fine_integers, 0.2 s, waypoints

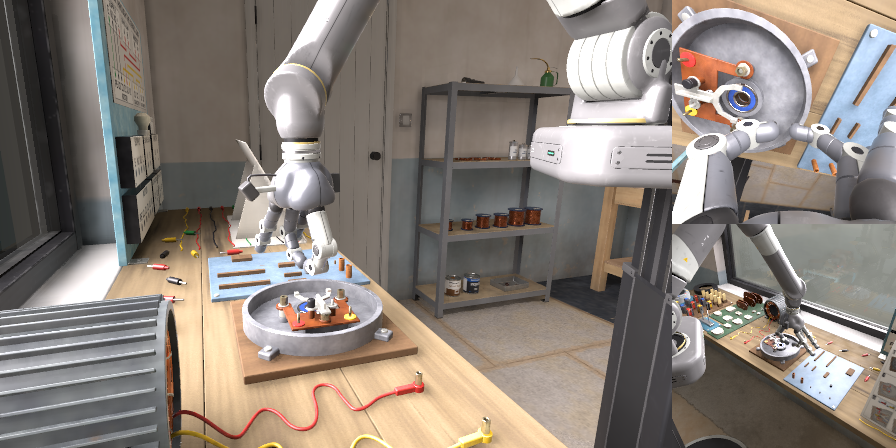R 535 176 66, -2 -1 -100, 70 -71 0, 11, tips 0 -18 158, 30 125 157, 0 16 160, -30 123 159. Base. Camera 339 792 286, 23 -95 -22, -97 -23 0
53543,17585,6580,28999,11920,-386,1127,0,-1825,15811,3034,12450,15711,0,1632,15989,-3034,12294,15864,0,0,0

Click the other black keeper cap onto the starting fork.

57064,7116,5580,27831,14509,-195,1199,0,-1849,15810,3034,12390,15772,0,1658,16079,-3034,12489,15737,-51,6,5
